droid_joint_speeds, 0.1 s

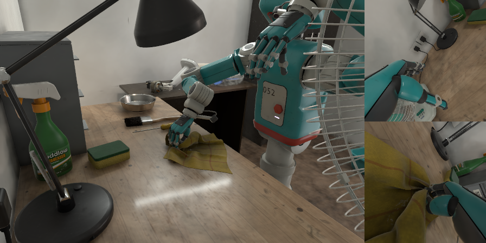R joints 63 41 -74 117 33 -75 61, 361 -65 10, 0 0 -100, 98 22 0, 0, tips 14 45 71, 15 47 83, 3 39 80, -8 39 81, -18 40 72. L joints 121 60 -74 102 86 -97 41, 356 206 279, 0 0 -100, -100 0 0, 63, tips 10 8 81, 14 -69 82, 3 -70 83, -8 -70 80, -19 -69 68. Torso joints 343. Camera 662 482 353, -45 -81 -39, -88 47 3

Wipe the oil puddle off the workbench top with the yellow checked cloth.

[0.12, -0.74, -0.03, -0.65, -0.08, -0.11, 0.00, 1.00, 0.000, 0.000, 0.000, 0.000, 0.000, 0.000, 0.000, 0.000, 0.000, 0.000, 0.000, 0.000, 0.000, 0.000, 0.000, 0.01, 0.01, 0.00, 0.01, 0.01, -0.01, 0.00, 0.00, 0.000, 0.000, 0.000, 0.000, 0.000, 0.000, 0.000, 0.000, 0.000, 0.000, 0.000, 0.000, 0.000, 0.000, 0.000, 0.000]
